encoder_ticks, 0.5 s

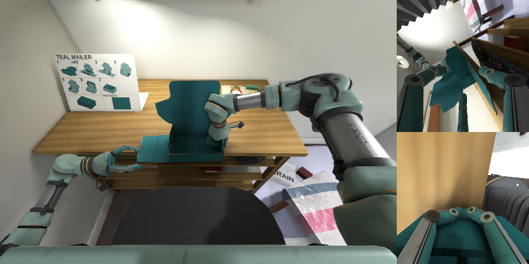R joints 91 19 -113 95 -121 92 74, 487 -106 12, 1 -17 -99, -91 41 -8, 2, tips 0 -8 144, 2 1 143, -15 8 138. L joints -2 42 4 93 -88 96 70, 384 258 38, 19 -97 -18, -10 16 -98, 69, tips 0 43 147, 37 -21 147, -37 -21 147. Torso joints 357. Base. Head 0 50. Camera 99 1 567, 64 0 -77, 0 -100 0
3079,2263,764,3129,667,3091,2892,2,0,-8,144,2,1,143,-15,8,138,2024,2524,2093,3110,1046,3142,2842,69,0,43,147,37,-21,147,-37,-21,147,357,0,0,2048,2047,2616

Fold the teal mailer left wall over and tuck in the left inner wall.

3067,2258,760,3120,663,3084,2894,16,0,14,129,-27,-15,116,-2,1,133,2115,2505,2083,3159,1015,3120,2937,70,0,43,147,37,-22,147,-37,-21,147,357,0,0,2048,2048,2616
